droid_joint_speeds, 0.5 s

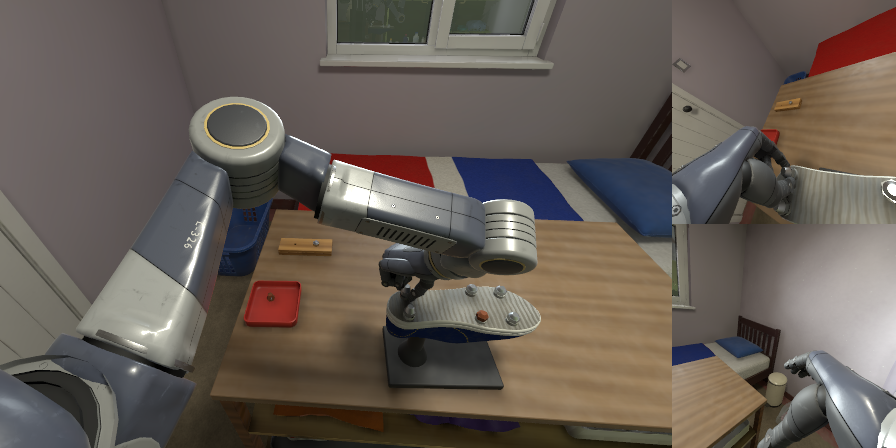R joints 96 53 -11 121 66 -103 29, 302 -503 373, 61 8 -79, 60 -70 39, 96, tips 15 -12 123, 21 106 124, 4 106 125, -13 107 122, -28 104 102. L joints 3 107 -106 82 84 -104 135, 492 48 194, -1 0 -100, -50 -87 0, 3, tips 14 -33 124, 16 -60 125, 7 -44 66, -9 -41 58, -21 -40 53. Torso joints 544. Base. Head 22 39. Camera 112 29 636, 72 29 -63, 37 -93 0

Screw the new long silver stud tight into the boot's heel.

[0.00, 0.00, 0.00, 0.00, 0.00, 0.00, 0.00, 0.00, 0.000, 0.000, 0.000, 0.000, 0.000, 0.000, 0.000, 0.000, 0.000, 0.000, 0.000, 0.000, 0.000, 0.000, 0.000, 0.75, 0.00, 0.23, 0.73, -0.57, 1.06, -1.55, 1.00, 0.000, 0.000, 0.000, 0.000, 0.000, 0.000, 0.000, 0.000, -0.004, -0.001, -0.002, -0.002, -0.001, -0.002, -0.003, 0.000, 0.000, 0.000, 0.000, 0.00, 0.00]
